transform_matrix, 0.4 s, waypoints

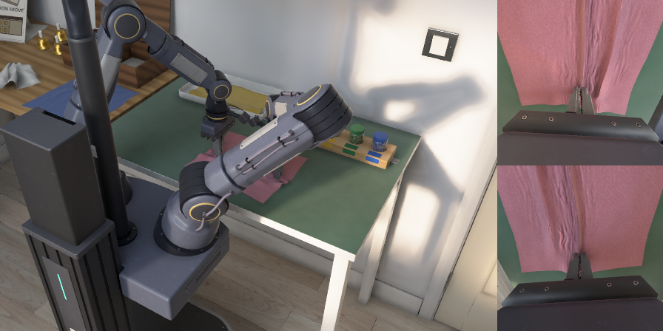R 371 -244 14, 1 0 -100, 100 -3 1, 2. L 375 -40 14, 0 -1 -100, -100 3 0, 3. Base. Camera -648 -713 912, 69 38 -61, 50 -87 2
right matrix: 0.027 1.000 0.013 0.371 1.000 -0.027 -0.003 -0.244 -0.003 0.013 -1.000 0.014; gripper: 0.002
left matrix: -0.033 -0.999 -0.001 0.375 -0.999 0.033 -0.006 -0.040 0.006 0.001 -1.000 0.014; gripper: 0.003
base: 0.000 0.000 0.000

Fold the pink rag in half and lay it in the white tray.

right matrix: 0.028 1.000 0.014 0.370 1.000 -0.028 -0.005 -0.245 -0.005 0.014 -1.000 0.015; gripper: 0.000
left matrix: -0.035 -0.999 -0.003 0.375 -0.999 0.035 -0.003 -0.039 0.003 0.003 -1.000 0.015
